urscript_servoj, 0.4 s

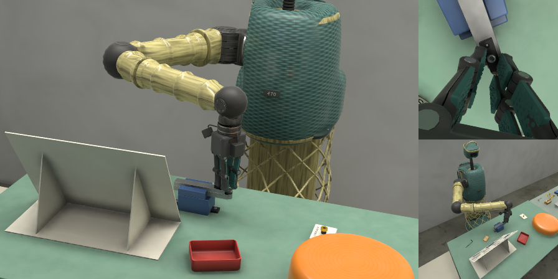R joints 95 24 88 91 95 90 -168, 782 21 104, -1 0 -100, -81 58 0, 17. Torso joints 621. Camera 2304 463 902, -87 -28 -39, -33 94 4
servoj([1.6625, 0.4255, 1.5354, 1.5840, 1.6584, 1.5775, -2.9318])
rq_move(216)
set_torso([0.621])

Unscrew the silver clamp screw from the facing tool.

servoj([1.6785, 0.4374, 1.5150, 1.5752, 1.6737, 1.5676, -2.1243])
